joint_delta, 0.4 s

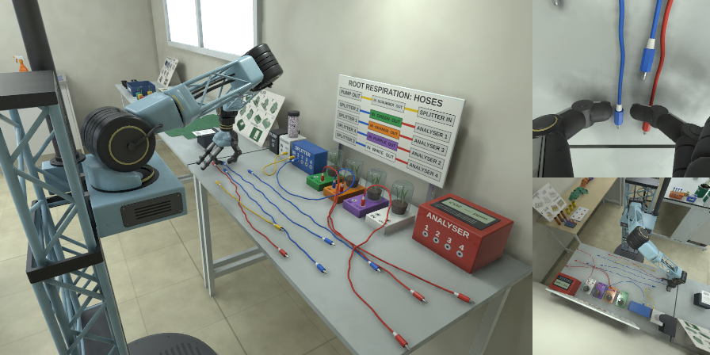R joints -12 74 57 87 -65 54 -94, 570 562 14, -5 9 -100, -100 0 5, 22, tips 0 -24 158, 30 125 157, 0 22 160, -30 125 157. Torso joints 606. Base. Camera -23 -839 659, 46 78 -43, 86 -51 0

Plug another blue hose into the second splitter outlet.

R498504496497498496500501t500500500i500500500m500500500r500500500 B500500500
